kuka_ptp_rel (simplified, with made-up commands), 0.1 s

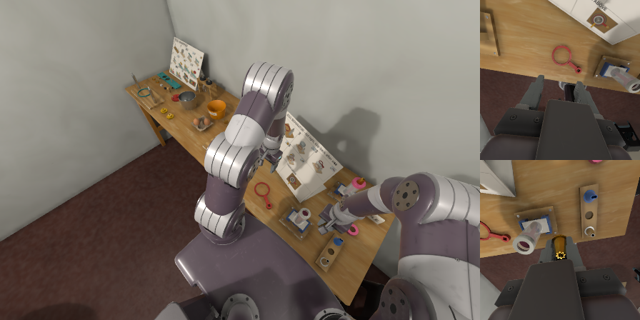R joints -22 28 38 100 0 14 23, 370 -64 986, 0 0 -100, 0 -100 0, 26. L joints 14 25 23 111 0 21 -15, 388 271 1051, 0 0 -100, -1 -100 0, 62. Torso joints 869. Base. Camera -6 51 1733, 40 40 -83, 71 -71 0

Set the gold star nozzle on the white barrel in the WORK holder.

R: PTP_REL {A1 -2.38, A2 -0.52, A3 -1.24, A4 -0.56, A5 0.00, A6 2.31, A7 2.37}
R: GRIP(0.0)
